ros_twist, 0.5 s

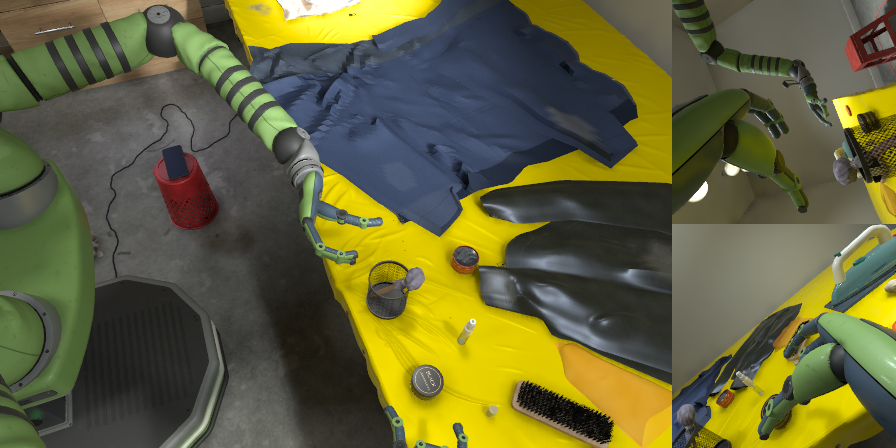R 675 -522 108, 56 76 -33, 82 -56 10, 60, tips 15 -12 143, 15 94 144, 6 34 81. L 690 -216 184, 63 -77 -6, 75 63 -17, 84, tips 15 9 143, 23 -90 144, 7 -90 144. Camera 500 -628 889, 18 53 -83, 94 -33 -1

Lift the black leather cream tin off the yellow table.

right_twist: {linear: {x: 0.038, y: 0.020, z: -0.125}, angular: {x: 0.13, y: 0.06, z: 0.40}}
right_gripper: {position: 0.060}
right_thumb: {thumb_x: 0.000, thumb_y: 0.000, thumb_z: 0.000}
right_index: {index_x: 0.000, index_y: 0.000, index_z: 0.000}
right_middle: {middle_x: 0.000, middle_y: 0.000, middle_z: 0.000}
left_twist: {linear: {x: 0.000, y: 0.000, z: 0.000}, angular: {x: 0.00, y: 0.00, z: 0.00}}
left_gripper: {position: 0.084}
left_thumb: {thumb_x: 0.000, thumb_y: 0.000, thumb_z: 0.000}
left_index: {index_x: 0.000, index_y: 0.000, index_z: 0.000}
left_middle: {middle_x: 0.000, middle_y: 0.000, middle_z: 0.000}
